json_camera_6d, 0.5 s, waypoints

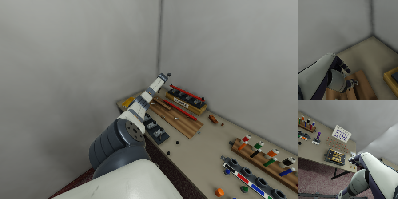R 461 395 -245, 0 81 59, 92 -23 32, 96, tips 15 -12 123, 21 106 124, 4 106 125, -13 107 122, -28 104 102. L 81 -83 975, 19 68 71, 65 45 -61, 9, tips 15 -30 125, 15 -64 126, 7 -43 74, -10 -40 66, -22 -39 59. Base. Head 67 36. Camera 608, 0 -81 -59
{"right": {"position": [0.461, 0.395, -0.245], "rotation": [-0.396, -0.542, 0.741, 0.918, -0.234, 0.320], "gripper": 0.096, "thumb": [0.015, -0.012, 0.123], "index": [0.021, 0.106, 0.124], "middle": [0.004, 0.106, 0.125], "ring": [-0.013, 0.107, 0.122], "little": [-0.028, 0.104, 0.102]}, "left": {"position": [0.081, -0.083, 0.975], "rotation": [0.731, -0.580, 0.359, 0.655, 0.448, -0.609], "gripper": 0.009, "thumb": [0.015, -0.030, 0.125], "index": [0.015, -0.064, 0.126], "middle": [0.007, -0.043, 0.074], "ring": [-0.010, -0.040, 0.066], "little": [-0.022, -0.039, 0.059]}, "base": [0.000, 0.000, 0.000], "head": [1.164, 0.630]}

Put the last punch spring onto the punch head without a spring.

{"right": {"position": [0.461, 0.395, -0.246], "rotation": [-0.396, -0.542, 0.741, 0.918, -0.234, 0.320], "gripper": 0.096, "thumb": [0.015, -0.012, 0.123], "index": [0.021, 0.106, 0.124], "middle": [0.004, 0.106, 0.125], "ring": [-0.013, 0.107, 0.122], "little": [-0.028, 0.104, 0.102]}, "left": {"position": [0.077, -0.064, 0.985], "rotation": [0.731, -0.581, 0.359, 0.655, 0.448, -0.608], "gripper": 0.012, "thumb": [0.015, -0.028, 0.125], "index": [0.015, -0.066, 0.126], "middle": [0.007, -0.044, 0.073], "ring": [-0.010, -0.041, 0.066], "little": [-0.021, -0.039, 0.059]}, "base": [0.000, 0.000, 0.000], "head": [1.163, 0.630]}
